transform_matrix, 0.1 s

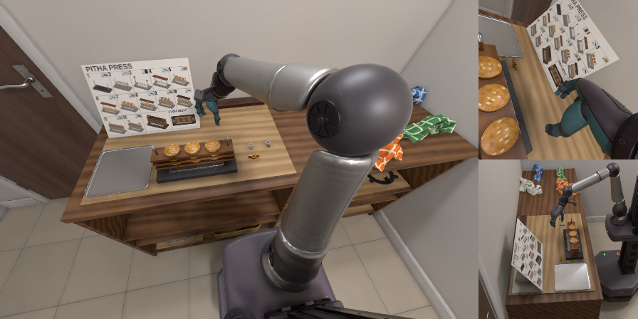R 555 162 170, 0 -1 -100, 77 63 -1, 67, tips 15 6 125, 24 88 126, 7 88 126, -10 40 66, -21 39 60. Base. Camera 15 141 599, 60 -11 -80, -17 -98 0
matrix: -0.634 0.774 -0.004 0.555 0.774 0.633 -0.005 0.162 -0.001 -0.007 -1.000 0.170; gripper: 0.067; thumb: 0.015 0.006 0.125; index: 0.024 0.088 0.126; middle: 0.007 0.088 0.126; ring: -0.010 0.040 0.066; little: -0.021 0.039 0.060
base: 0.000 0.000 0.000

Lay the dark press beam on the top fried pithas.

matrix: -0.512 0.859 0.004 0.619 0.859 0.512 0.001 0.137 -0.001 0.004 -1.000 0.162; gripper: 0.068; middle: 0.006 0.088 0.126; little: -0.022 0.039 0.059
